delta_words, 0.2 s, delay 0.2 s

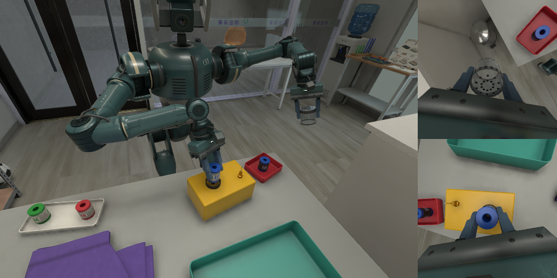R 36 459 443, 29 92 -27, -68 0 -73, 41. L 415 379 689, 27 93 -25, -83 36 42, 59. Base. Camera 615, 2 60 80, 100 -4 0

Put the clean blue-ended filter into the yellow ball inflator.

R down 16 close 13 L up 1 close 12
